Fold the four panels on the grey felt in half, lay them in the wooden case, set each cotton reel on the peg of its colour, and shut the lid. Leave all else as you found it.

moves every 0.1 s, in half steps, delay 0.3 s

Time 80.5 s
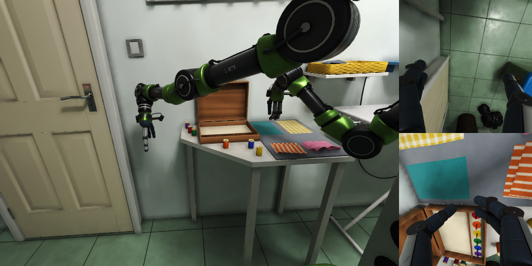C523 R589575471499597524503524403030t500476645i512523647m488523646e637574388 L436597452500600500506500400126t500575645i512426647m488426647e495524409

R514510557488500500500
R516516569484498500500
R518524573484498500500
R518530573484498500500
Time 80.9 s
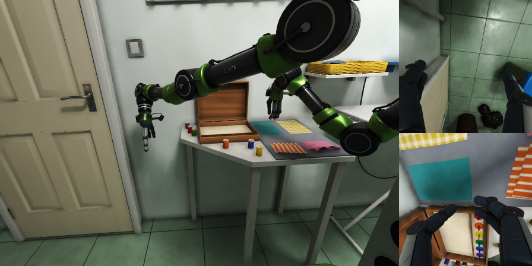C523 R590575474499598521503522402030t500476645i512523647m488523646e637573390 L436597452500600500506500400126t500575645i512426647m488426647e495524409

R516534573486500500500
R512540570486498500500
R510544568486498500500
R509552562488498500500
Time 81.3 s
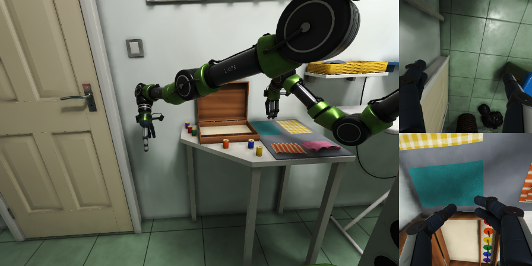C523 R592579487499599511504511401030t500476645i512523647m488523646e636568399 L436597452500600500506500400126t500575645i512426647m488426647e495524409

R508558554490500501500
R509564538492500499500
R505564523
R503558508
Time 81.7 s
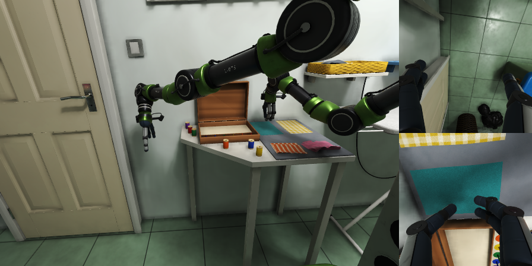C523 R594587498500600503505503400030t500476645i512523647m488523646e636562407 L436597452500600500506500400126t500575645i512426647m488426647e495524409

R502544502
R502526500
R502512498
hold
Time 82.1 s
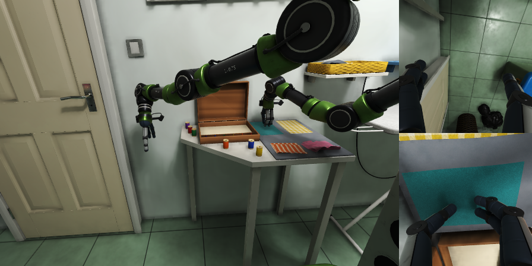C523 R594597502500600500505500400030t500476645i512523647m488523646e636560410 L436597452500600500506500400126t500575645i512426647m488426647e495524409

hold
hold
hold
R502500498
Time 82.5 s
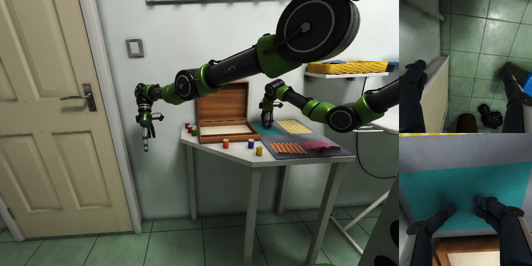C523 R594600502500600500505500400030t500476645i512523647m488523646e636560410 L436597452500600500506500400126t500575645i512426647m488426647e495524409

R502504498
R502506498
R502508498
R502508498
hold
R502506498
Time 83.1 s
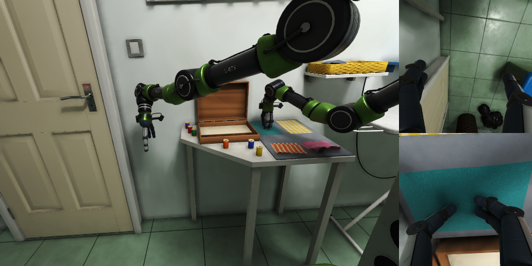C523 R594600502500600500505500400029t500476645i512523646m488523646e636561410 L436597452500600500506500400126t500575645i512426647m488426647e495524409

Rm500500501
hold
Rt500499501
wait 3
Rt500504500i500496500m500496500
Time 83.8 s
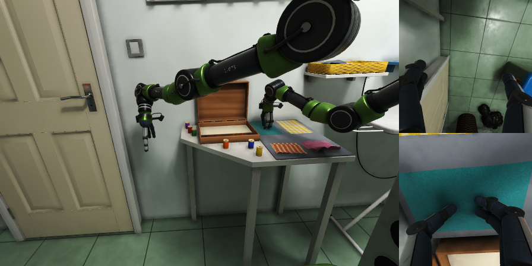C523 R594600502500600500505500400029t500476646i512523646m488523647e636560410 L436597452500600500506500400126t500575645i512426647m488426647e495524409

R503506496t500505500i500495500m500495500
Rt500505500
R503504496t500506500i500495500m500495500
Rt500506500i500495500m500495500
R503506496t500506500i500495500m500495500
Rt500506500i500495500m500495500
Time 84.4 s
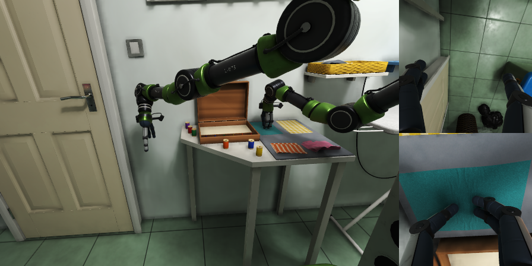C523 R594600502500600500505500400023t500480646i512519647m488520647e637560410 L436597452500600500506500400126t500575645i512426647m488426647e495524409

Rt500506500i500495500m500495500
Rt500501500i500495500m500495500
Ri500495500m500494500
Ri500495500m500494500
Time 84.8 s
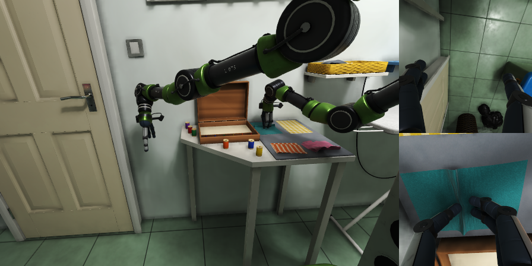C523 R594600502500600501505501400012t500485646i512513647m488515647e637561410 L436597452500600500506500400126t500575645i512426647m488426647e495524409

Ri500495500m500494500
Ri500495500m500494500
Ri500494500m500494500
Ri500494500m500494500
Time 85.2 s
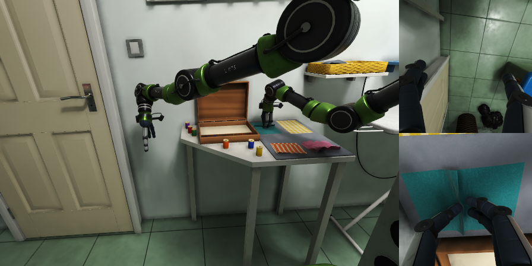C523 R594600502500600501505501400006t500485646i512508647m488510647e637561410 L436597452500600500506500400126t500575645i512426647m488426647e495524409

Rm500494500
R502504498t500513495i500491496m500491496
Rt500524488i500484490m500484490
R502504498t500530482i500479486m500479486
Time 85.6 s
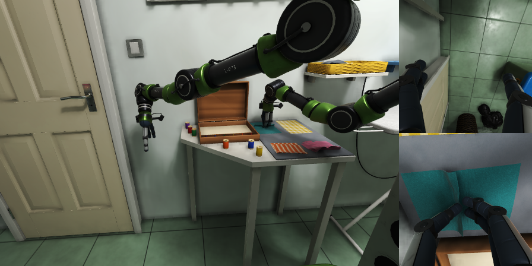C523 R594600502500600500505500400001t500485646i512502647m488504647e637561410 L436597452500600500506500400126t500575645i512426647m488426647e495524409

R503504496
Rt500527484m500480488
R503504496i500480488
hold
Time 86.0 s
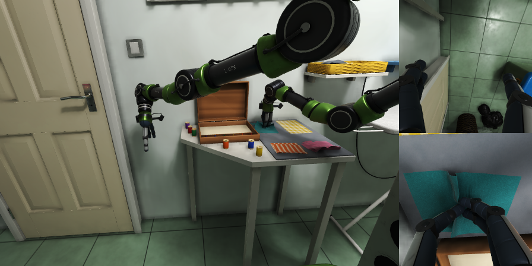C523 R594601502500600500505500400000t500490644i512499645m488501645e637561410 L436597452500600500506500400126t500575645i512426647m488426647e495524409

hold
R503506496
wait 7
R502496498
R502492498
R502482498
R503470496
R503456496
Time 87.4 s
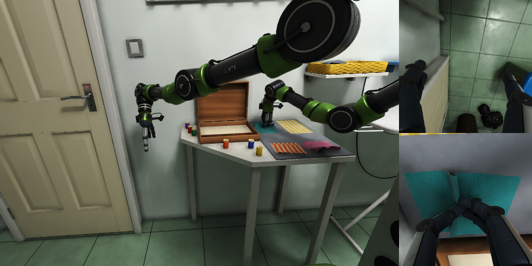C523 R594601502500600500505500400000t500490644i512499645m488501645e637561410 L436597452500600500506500400126t500575645i512426647m488426647e495524409

R502450498
R500446498
R502446500
R502446498
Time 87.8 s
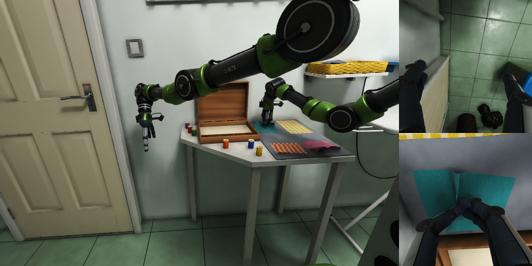C523 R594597502500600500505500400000t500490644i512499645m488501645e636560410 L436597452500600500506500400126t500575645i512426647m488426647e495524409

R502448498
R502448498
R502446498
R502446498
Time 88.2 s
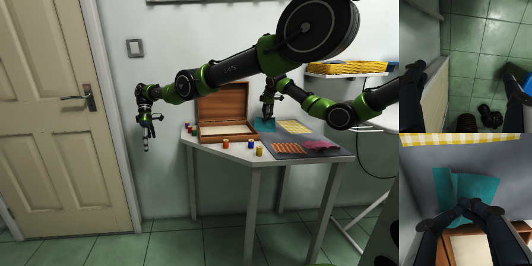C523 R594589502500600500505500400000t500490644i512499645m488501645e635558412 L436597452500600500506500400126t500575645i512426647m488426647e495524409

R502446498498500502500
R502450498
R502454498
R500462498500500500500
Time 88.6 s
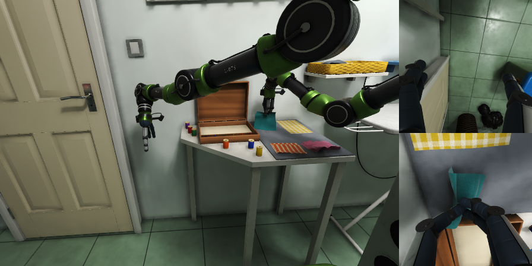C523 R594580502500600500505500400000t500490644i512499645m488501645e634556413 L436597452500600500506500400126t500575645i512426647m488426647e495524409

R503472496
R500482498
R502490498
hold
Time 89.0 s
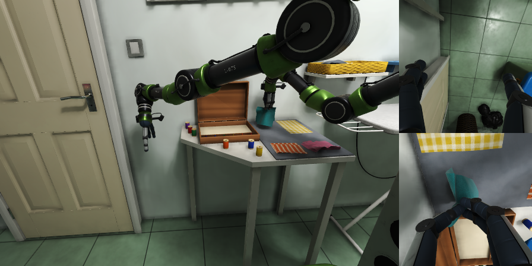C523 R594574502500600499505499400000t500490644i512499645m488501645e633553416 L436597452500600500506500400126t500575645i512426647m488426647e495524409

hold
hold
hold
R503504496502500500500
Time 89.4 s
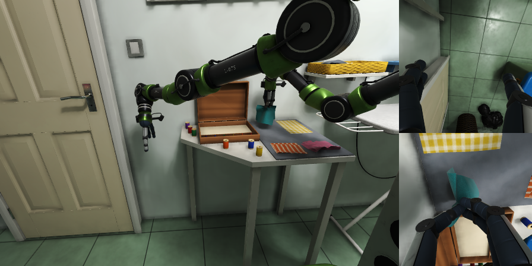C523 R594571502500600499505499400000t500490644i512499645m488501645e633553416 L436597452500600500506500400126t500575645i512426647m488426647e495524409

R503508494504500501500
R503516492508500501500
R501520490510500501500
R502528486516500500500
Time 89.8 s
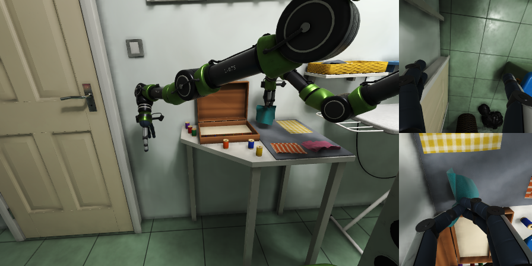C523 R594571502500600500505500400000t500490644i512499645m488501645e633553416 L436597452500600500506500400126t500575645i512426647m488426647e495524409

R503534482518500501500
R503538476522500501500
R504540472524500502500
R505540468526500502500
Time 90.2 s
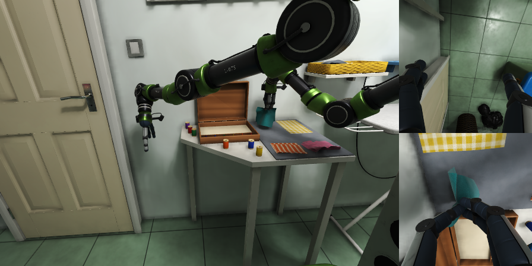C523 R594575501500600506505506400000t500490644i512499645m488501645e634557413 L436597452500600500506500400126t500575645i512426647m488426647e495524409

R505538466528500502500
R503536464528500502500
R504534462530500502500
R504532462530500502500
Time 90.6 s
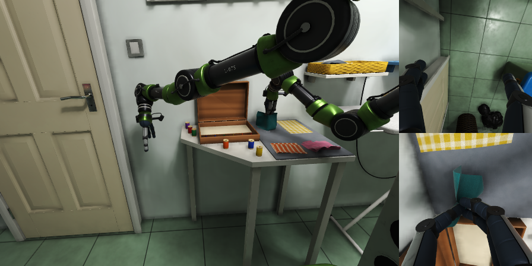C523 R595582497499598519505519402000t500491644i512499645m488501645e637565403 L436597452500600500506500400126t500575645i512426647m488426647e495524409

R504532460530500502500
R504530458530500500500
R504528458530500500500
R504526458530500502500
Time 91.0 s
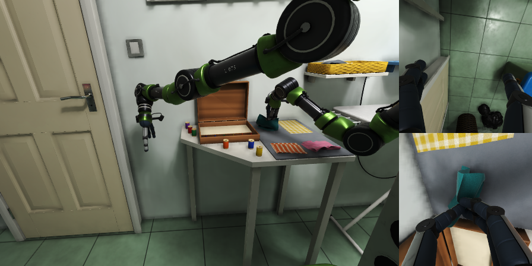C523 R595587492498594535505535406000t500491644i512499645m488501645e642574391 L436597452500600500506500400126t500575645i512426647m488426647e495524409

R504524458530500502500
R504522456530500502500
R504520456530500502500
R504516456530500502500
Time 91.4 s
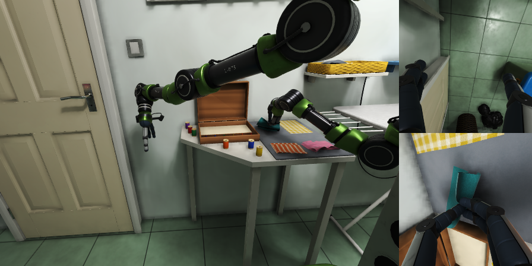C523 R595592486497586550504550414000t500491644i512499646m488501645e647580379 L436597452500600500506500400126t500575645i512426647m488426647e495524409

R504516458528500502500
R504512462526500502500
R503510466522500501500
R504506472518500501500
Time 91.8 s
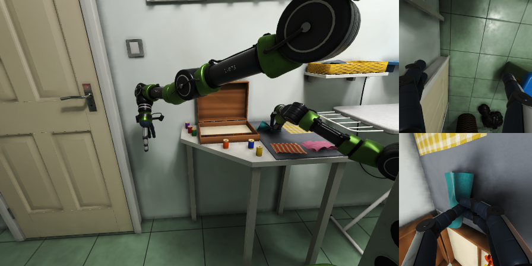C523 R596595479496577564504564423000t500491644i512499646m488501645e654584369 L436597452500600500506500400126t500575645i512426647m488426647e495524409

R503504478512500500500
R502502486508500501500
hold
hold
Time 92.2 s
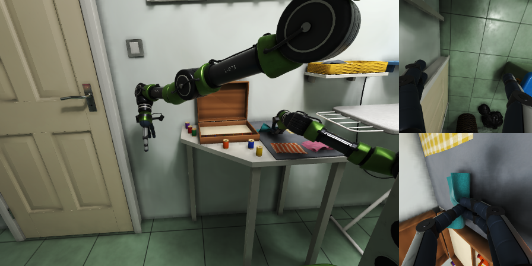C523 R596596474496569573503573431000t500491644i512499646m488501645e659586362 L436597452500600500506500400126t500575645i512426647m488426647e495524409

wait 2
Rt500523487i500483490m500483490
Rt500510495i500497496m500496496
Rt500495500i500514500m500512500
Rt500489502i500519501m500517501
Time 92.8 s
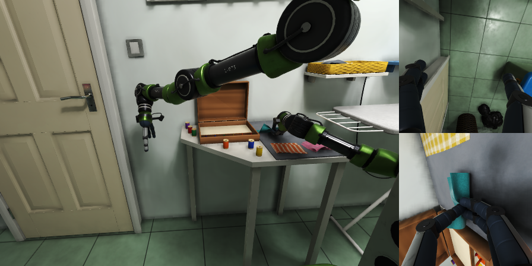C523 R596597473495567574503574433000t500491644i512499646m488501645e660586360 L436597452500600500506500400126t500575645i512426647m488426647e495524409

Rt500486503i500519502m500519502
Rt500491502i500511501m500511501
Rt500497501m500504501
Ri500501500
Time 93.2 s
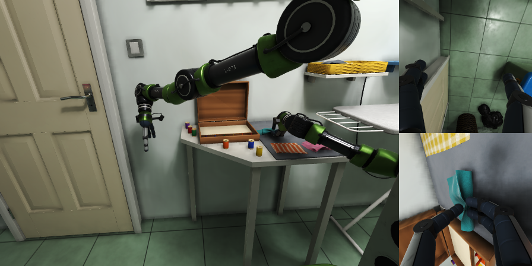C523 R596597473495567574503574433010t500485644i512512646m488512646e660586360 L436597452500600500506500400126t500575645i512426647m488426647e495524409

Ri500499500
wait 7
R503496492t500496499i500504500m500504499
R502494484498500500500
R504488474496500499500t500497500m500503500
R505480468492500499500
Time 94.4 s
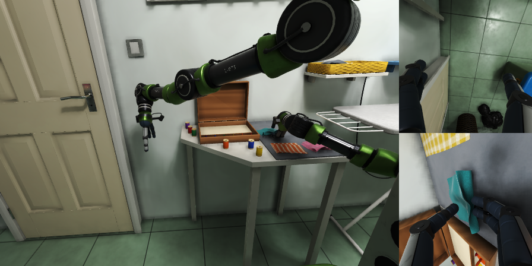C523 R596597473495567574503574433022t500480646i512519646m488519647e660586360 L436597452500600500506500400126t500575645i512426647m488426647e495524409

R508468475484500500500
R508458485476500498500
R511450496468500499500
R510450499466500499500
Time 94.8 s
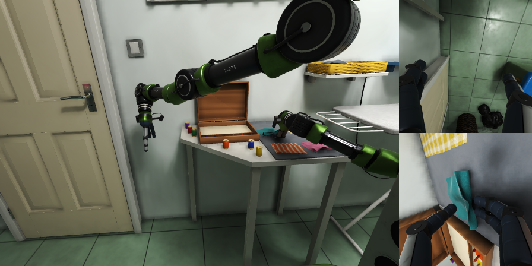C523 R596596471496568573503573432029t500476645i512522646m488523646e661586359 L436597452500600500506500400126t500575645i512426647m488426647e495524409

R514450502466500499500
R518452503466500499500
R525454510466500497500
R530456519466502497500
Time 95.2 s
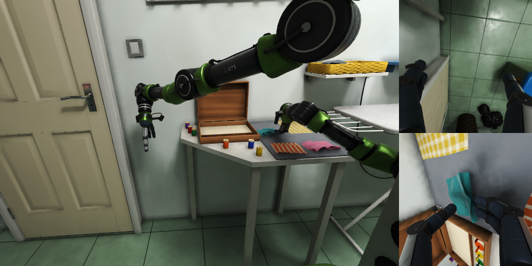C523 R597590468496577564503564423030t500476646i512523646m488523647e658585363 L436597452500600500506500400126t500575645i512426647m488426647e495524409

R534460529470502498500
R539464536472502500500
R541470540476500500500
R543474541478500499500
